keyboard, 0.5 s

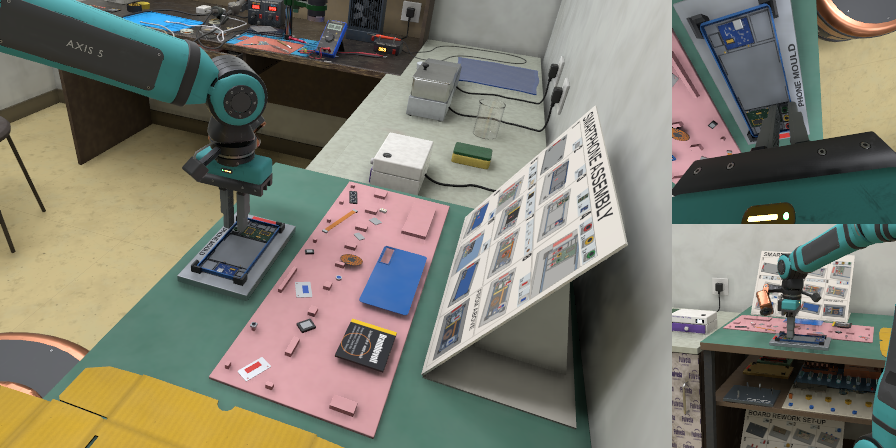R -126 481 712, 0 100 0, -96 0 29, 13. Camera 523, 5 55 83, 100 -9 0

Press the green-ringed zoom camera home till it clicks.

> d1 f11 w2 x13
